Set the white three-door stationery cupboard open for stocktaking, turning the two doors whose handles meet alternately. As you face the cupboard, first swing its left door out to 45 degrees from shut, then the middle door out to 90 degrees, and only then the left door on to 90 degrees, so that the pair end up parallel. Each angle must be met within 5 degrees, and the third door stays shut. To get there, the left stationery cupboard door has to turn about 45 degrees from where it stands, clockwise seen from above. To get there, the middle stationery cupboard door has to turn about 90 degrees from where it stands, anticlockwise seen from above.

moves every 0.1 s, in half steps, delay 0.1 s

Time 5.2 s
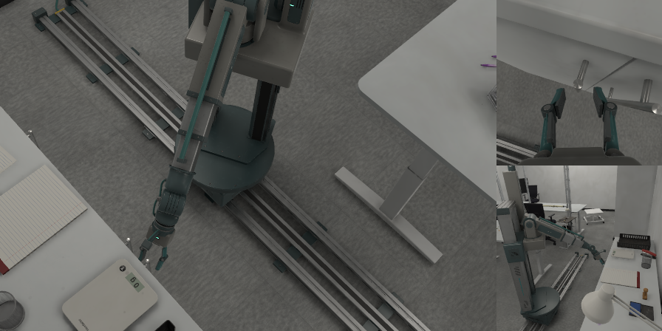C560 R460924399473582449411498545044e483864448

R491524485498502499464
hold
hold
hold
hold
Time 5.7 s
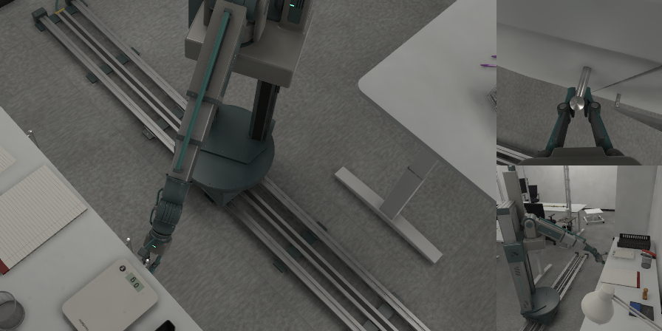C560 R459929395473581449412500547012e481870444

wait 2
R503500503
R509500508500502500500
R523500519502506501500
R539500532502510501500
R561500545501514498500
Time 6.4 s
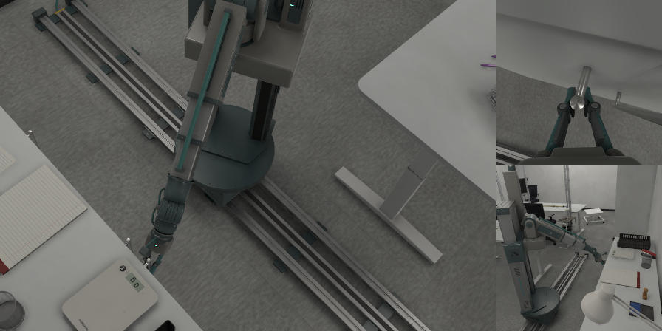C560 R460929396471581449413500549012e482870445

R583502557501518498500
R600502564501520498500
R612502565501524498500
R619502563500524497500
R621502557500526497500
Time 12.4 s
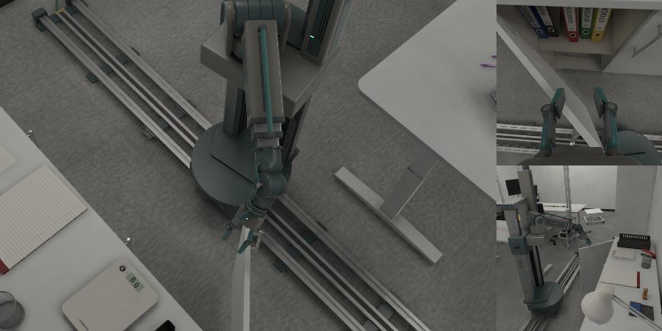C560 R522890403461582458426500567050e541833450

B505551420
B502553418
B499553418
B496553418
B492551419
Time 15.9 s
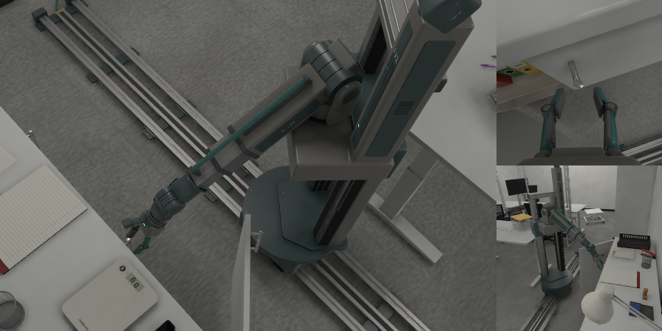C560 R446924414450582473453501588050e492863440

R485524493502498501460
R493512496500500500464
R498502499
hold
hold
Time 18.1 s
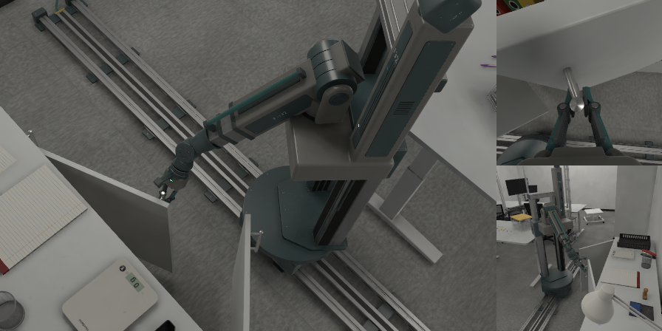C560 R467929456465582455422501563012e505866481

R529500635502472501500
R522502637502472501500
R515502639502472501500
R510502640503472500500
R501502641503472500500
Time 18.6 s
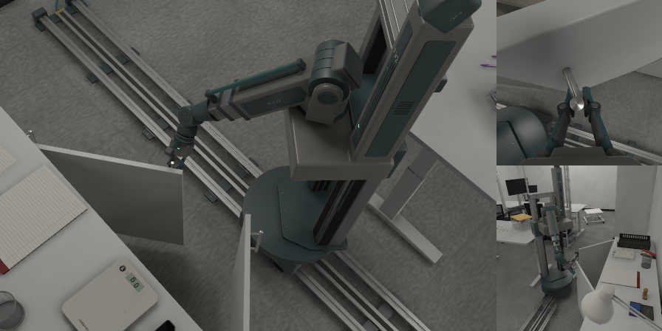C560 R472929485475582448410500544012e505866507

R494502640503472500500
R489502640502472501500
R481502640502472501500
R474502639502472501500
R468502637503472500500
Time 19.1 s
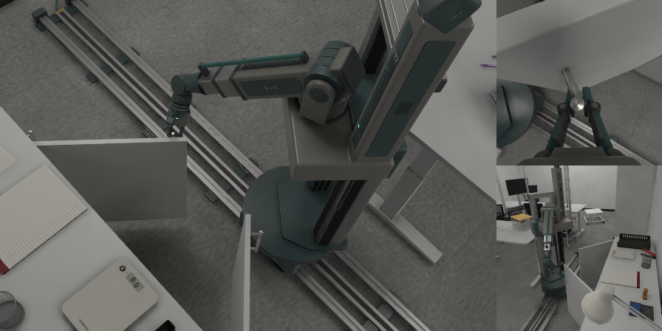C560 R470929514486582444403500524012e497868534

R461502636503472500500
R455502634503470500500
R448502633500470500500
R441502630500472500500
R435502627503472500500
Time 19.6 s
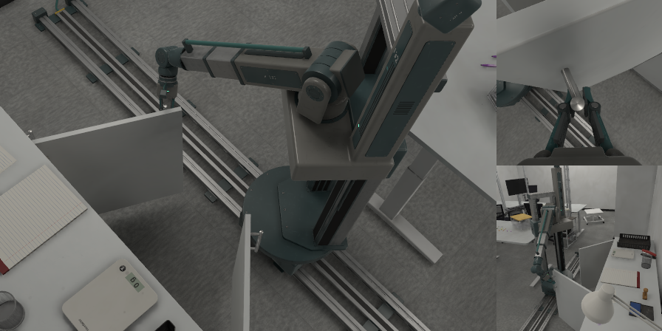C560 R461929542499582443400500502012e482870560

R428502622503472500500
R423502620503472500500
R419502615500472500500
R418502606502474501500
R423502592502476501500
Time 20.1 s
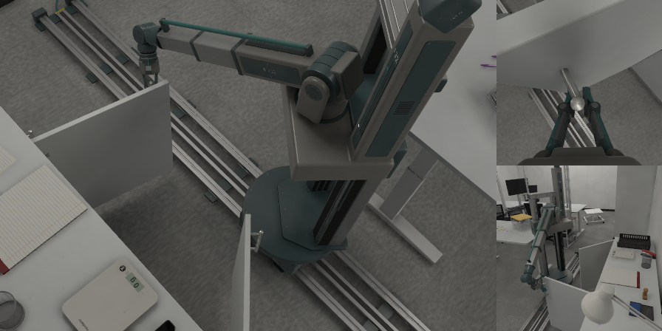C560 R446929567511582444402500481012e460871583

R432502574503480500500
R449502554501486498500
R467502535501490498500
R481502520
R490502512
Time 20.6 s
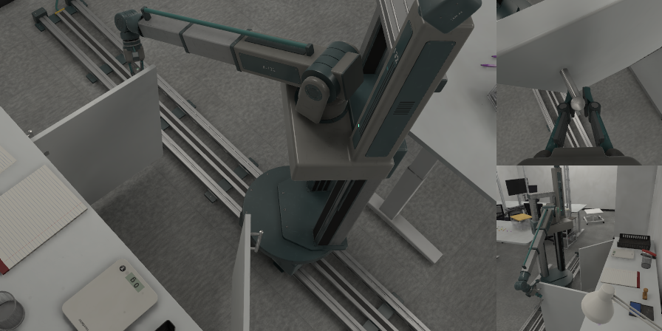C560 R434929579518582446405500468012e443873596

R492502509
R494502508503498500500
R494502508503498500538
hold
hold
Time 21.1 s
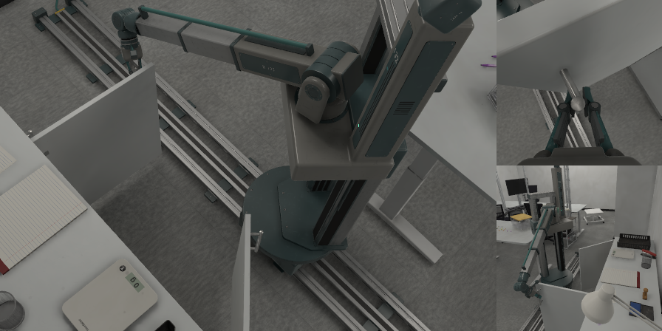C560 R432929581518582446406499467012e440873598

hold
hold
hold
hold
R500500500
hold
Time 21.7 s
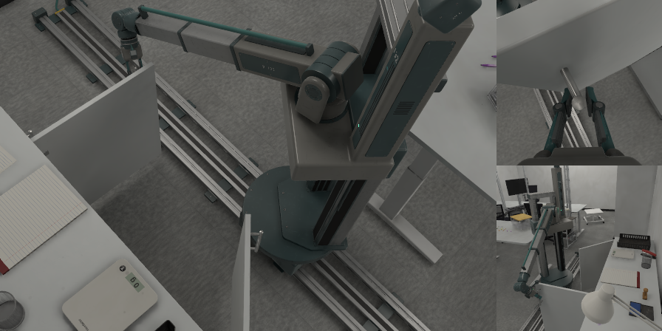C560 R432930581519582447406500467029e440873598

hold
hold
hold
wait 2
R497484510500502500500
R491462524500504500500
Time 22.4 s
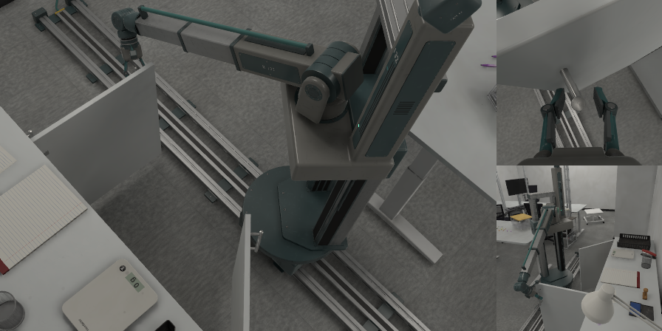C560 R432929581519583447406500467050e440872598

R485432537500518500500
R481408542500534500500
R478384531500552500500
R474374510500562500500
R473374476500568500500
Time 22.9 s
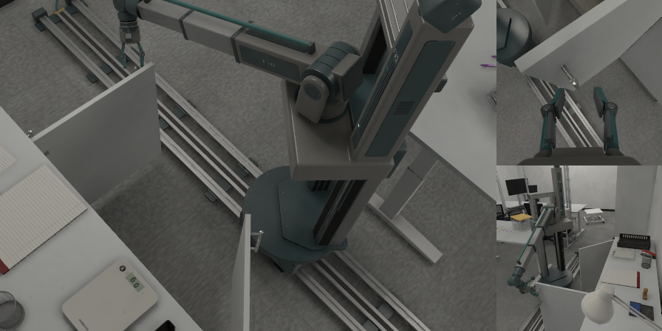C560 R428912588507583444401500488050e442859604

R476384441500570500500
R482406408500570500500
R487430386500572500500
R494454371500572500500
R499470365500572500500
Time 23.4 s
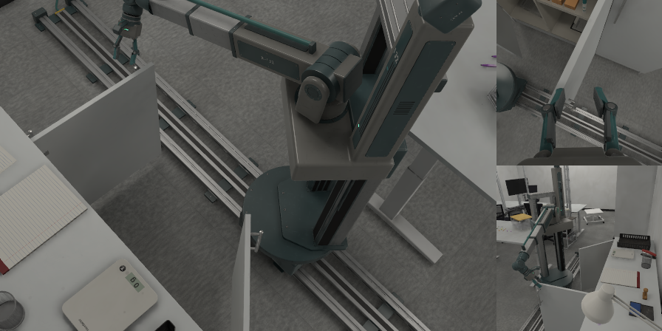C560 R424891572479583449408500538050e454838590

R506484363500572500500
R512494362500572500500
R516502363500572500500
R522506363500570500500
R525508365500570500500
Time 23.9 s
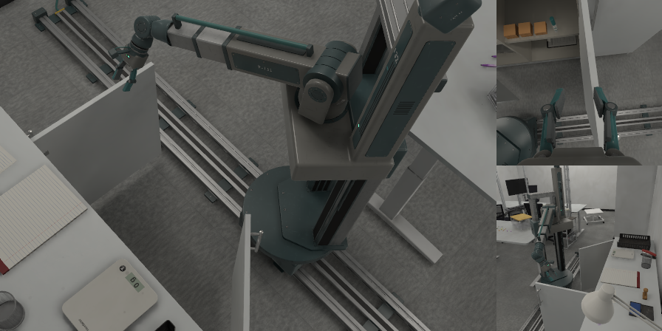C560 R426889543457584467440500580050e470834554

R529510366500570500500
R531512373500568500500
R535512379500566500500
R537510388500562500500
R538510394498560499500
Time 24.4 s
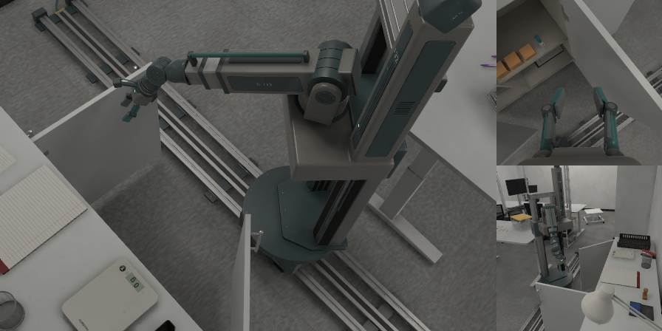C560 R433892516447584493486500599050e485834518

R538510399498556499500
R541508402498556499500
R546506403499556502500
R553504401499558502500
R561502397499562502500
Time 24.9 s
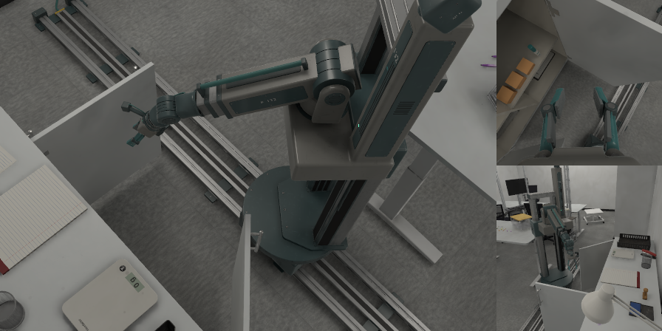C560 R442893494449585515527500596050e493835490

R569498396498566499500
R580492395498570499500
R585486402498570499500
R584482413500564500500
R573482433500552500500
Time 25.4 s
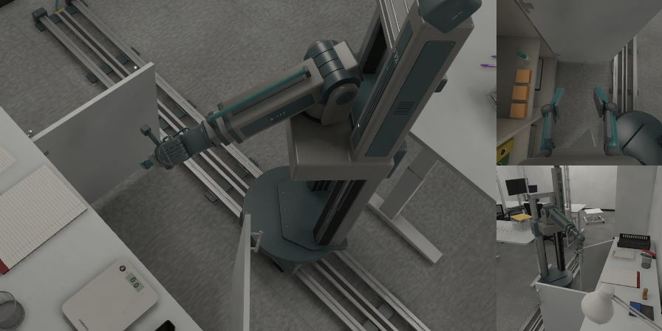C560 R458892472461585536568500573050e501834462

R555484452498540499500
R537490471498526499500
hold
R507500495498506499500
hold
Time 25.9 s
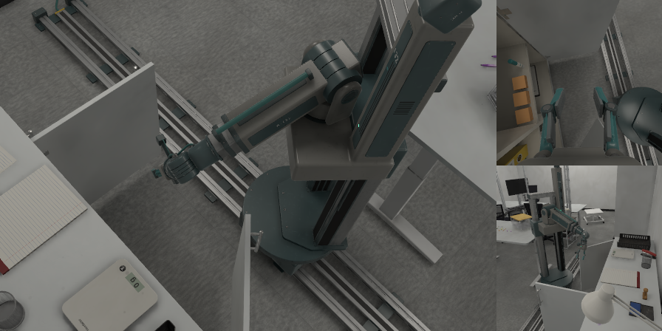C560 R468890464470585544583500556050e505832450

R500500500
hold
hold
B501499503
B502497510
B503495517
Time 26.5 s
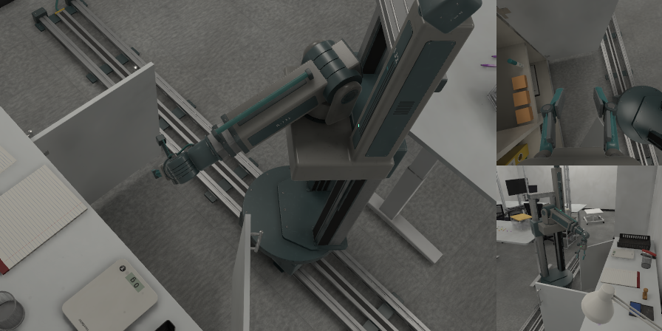C560 R468890463471585544583500556050e505831450

B505494525
B507492532
B509489539
B510487545
B510484551
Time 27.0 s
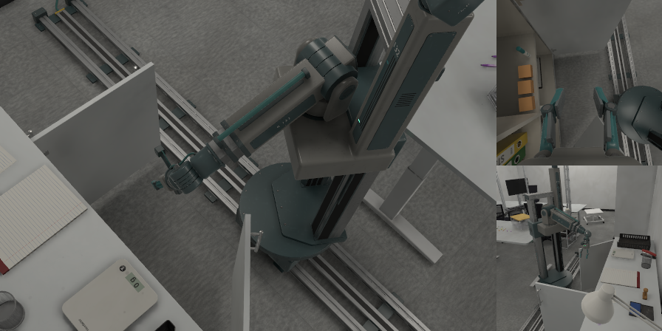C560 R468889453466585540576500565050e506832444

B511482557
B512480562
B512477567
B512474571
B511471575
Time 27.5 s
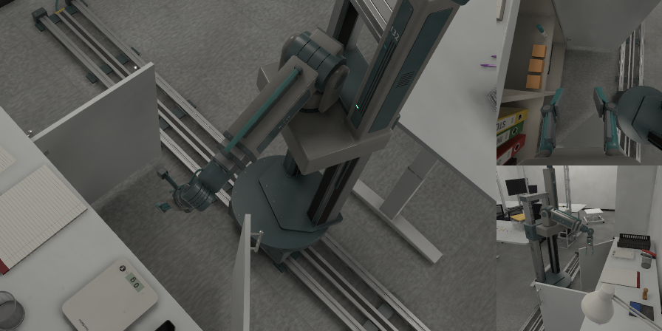C560 R473889435457585531559500581050e511832435

B510469578
B509468580
B507466582
B505465583
B503464584
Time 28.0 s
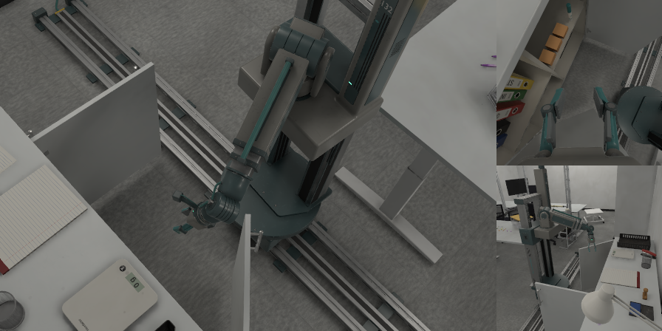C560 R487890419450585517532500595050e523832430

B501464583
B498465582
B496467581
B495468579
B493470575
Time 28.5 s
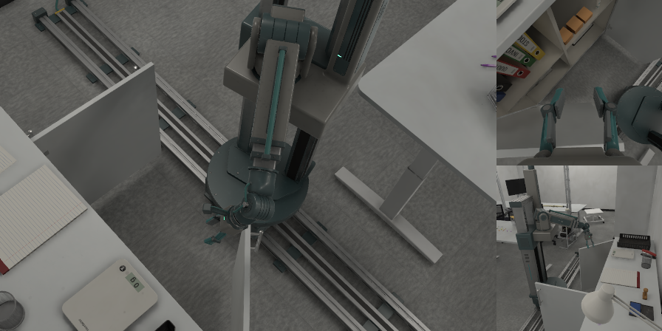C560 R508889412447585501501500600050e539832433

B491473571
B490475568
B491478563
B491481558
B491484552
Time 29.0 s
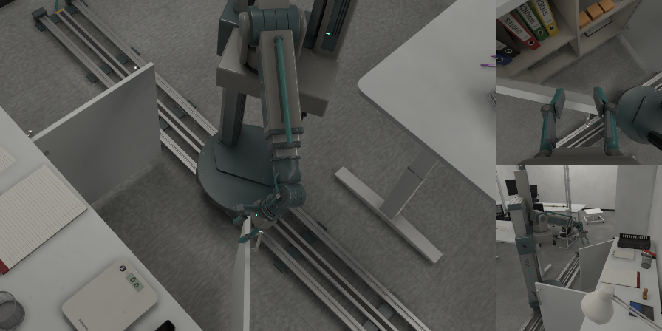C560 R531889414449585487475500597050e555832443

B491486546
B492488540
B494491533
B495493526
B496495518
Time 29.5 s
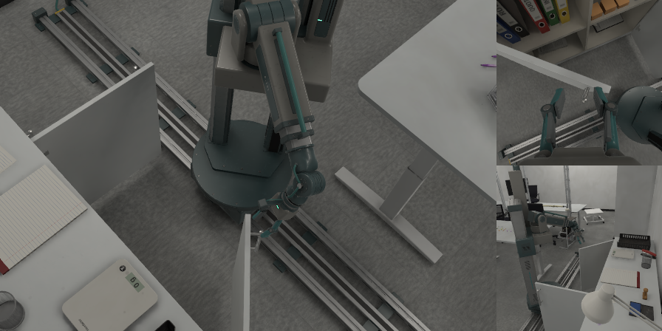C560 R546889419451585479461500592050e566832452

B497497511
hold
hold
hold
hold
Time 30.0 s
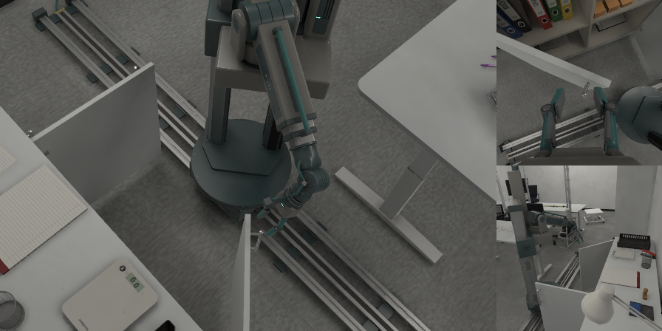C560 R548890420452585478458500591050e568831455

R502502501
R505516504
R509534508
R514560514
R519582518
R518602520
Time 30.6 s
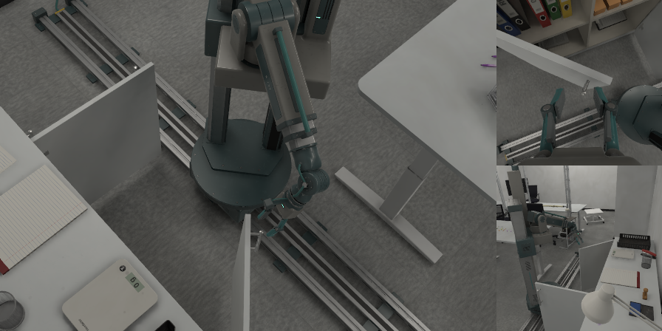C560 R550894422452585478458500591050e569836455

R516614518500502500500
R504616511
R492612504500502500497
R478594498
R472576493501500498486
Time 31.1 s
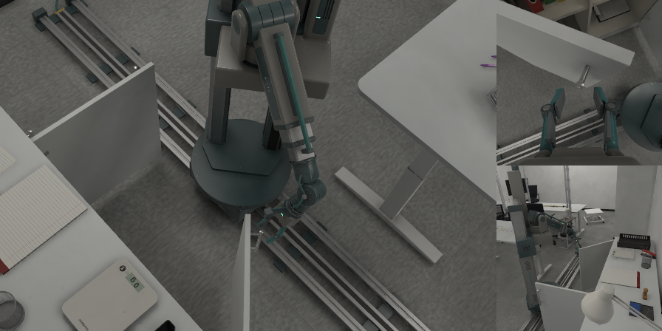C560 R551918424451585478459500591050e571855456

R475554490
R479538491
hold
hold
R498502499
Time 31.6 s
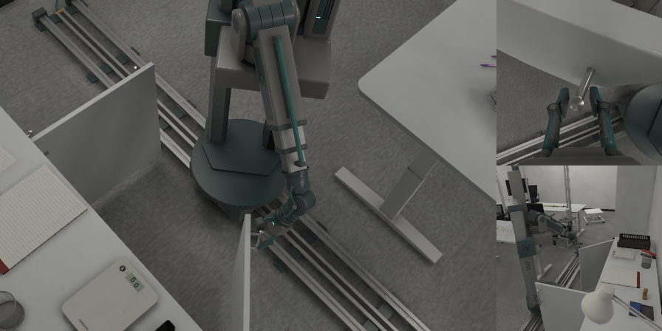C560 R547929423452585478459500591036e568866454

R498500499500500500464
hold
hold
hold
hold
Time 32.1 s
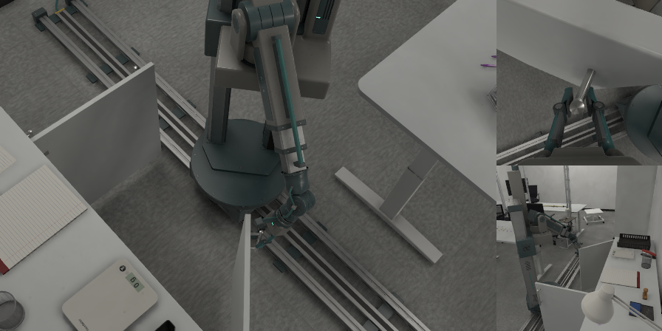C560 R546930423452585478459500591016e567866453

hold
hold
hold
R506500499500502500500
R514500499500504500500
R531500497500508500500
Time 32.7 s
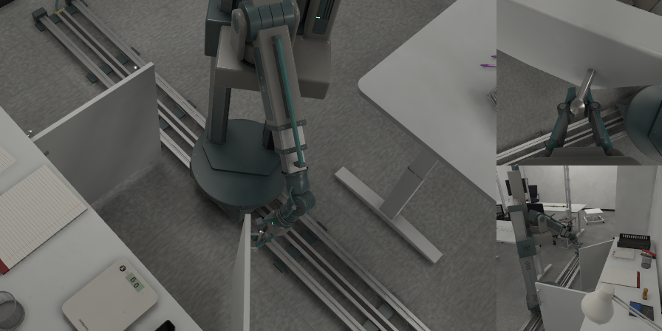C560 R547930423452585478459500591012e568866453

R548500495500512500500
R570500490500516500500
R589500482500522500500
R607500476500526500500
R619500468500528500500
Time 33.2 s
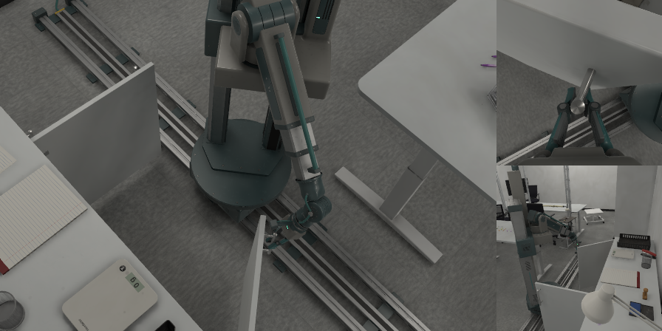C560 R560930421449585484470500595012e578867449

R623500461498530499500
R625500455498530499500
R621500449498530499500
R621500444498530499500
R617500438498530499500
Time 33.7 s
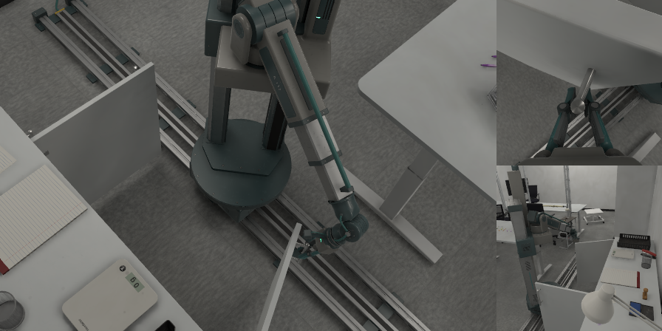C560 R586930412447585496493500600012e602868434

R615500432500530500500
R611500428500530500500
R607500422500530500500
R601500420500530500500
R595500418500530500500
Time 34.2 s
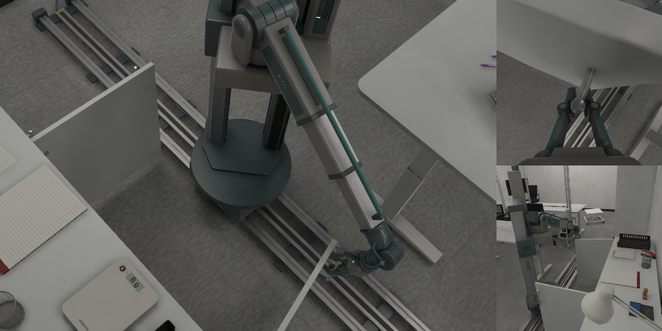C560 R610930397448585509516500599012e625870413

R585500422500526500500
R568500432500522500500
R551500446500516500500
R535500464500512500500
R521500478
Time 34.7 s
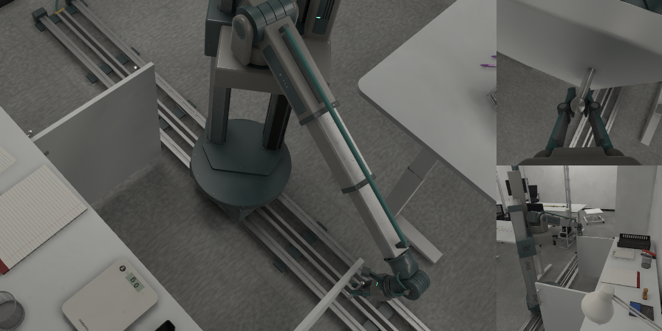C560 R626930383449584518533500594012e641872392

R512500489499504502500
R507500495499502502538
hold
R500498500
hold
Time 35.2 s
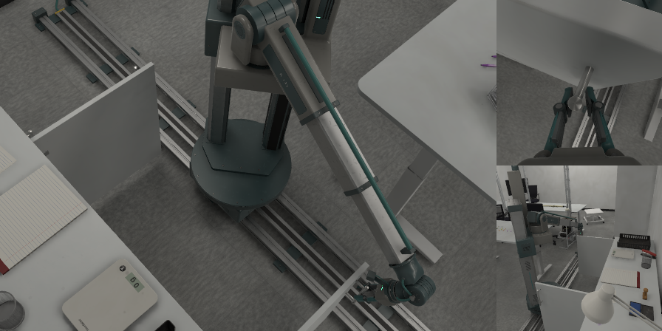C560 R628930380449584519536500593027e644872388

hold
hold
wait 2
R508486496502498501505
R519468492502498501514
R533442488500492503500
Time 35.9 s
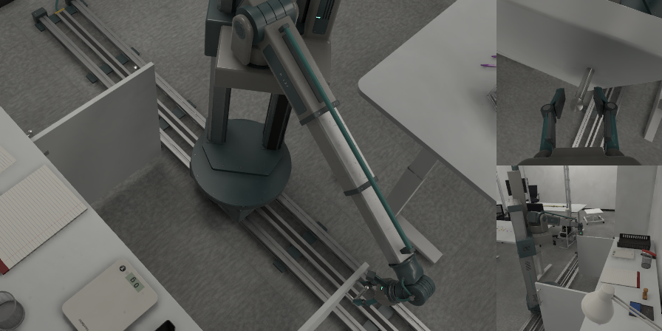C560 R628929380449584519536500593050e644871388

R542420483500484503524
R544402481502474504500
R543388479502468507508
R539382480502464507500
R536378481501462508500
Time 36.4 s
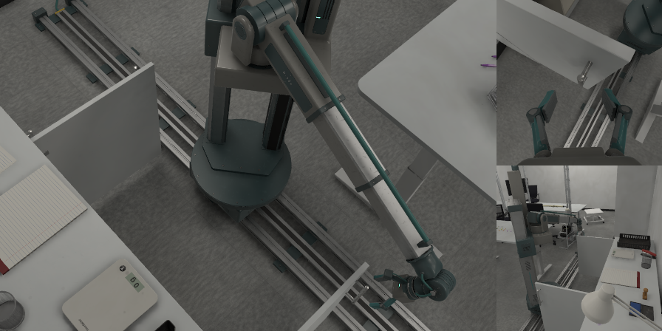C560 R636912377445583513523500597080e653857388

R532382483501462508500
R528392484501466508500
R521412486501472506500
R518434491501480506500
R509460495500488503500
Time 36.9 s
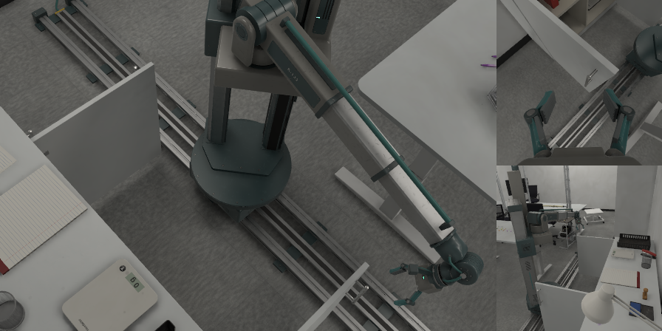C560 R643888373439579498497500600080e662837392

hold
hold
hold
hold
hold
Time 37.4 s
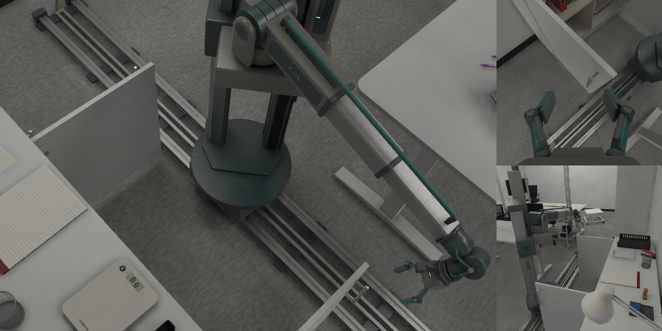C560 R644883372438579495492500600080e663833394

hold
hold
hold
hold
hold
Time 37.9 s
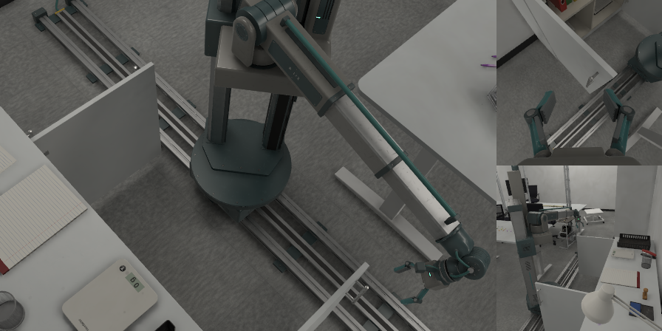C560 R644883372438579495492500600080e663833394

done
